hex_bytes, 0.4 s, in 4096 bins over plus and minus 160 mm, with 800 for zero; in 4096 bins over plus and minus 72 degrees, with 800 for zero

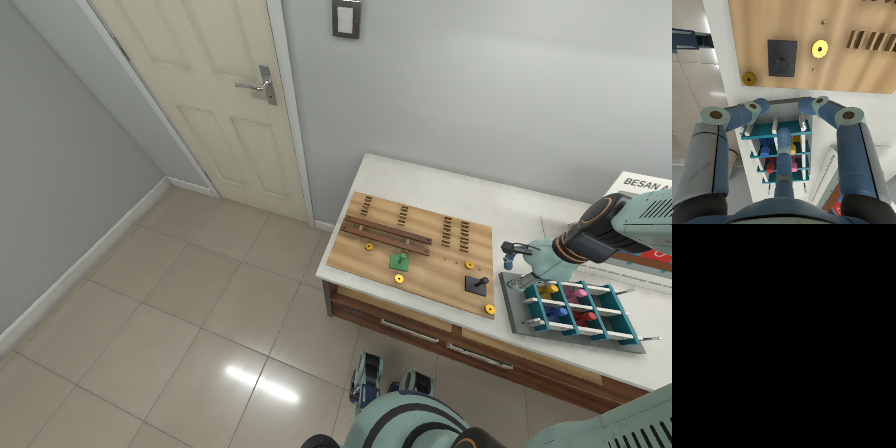R 458 549 193, 2 100 0, 71 -1 70, 39, tips 0 -27 146, 24 13 146, -23 14 146. Base. Head 19 58. Camera 1473, 0 84 54, 100 0 0

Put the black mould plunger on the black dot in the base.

9526E29578017FB8ABBA4800800800800800800800800800800800800800800
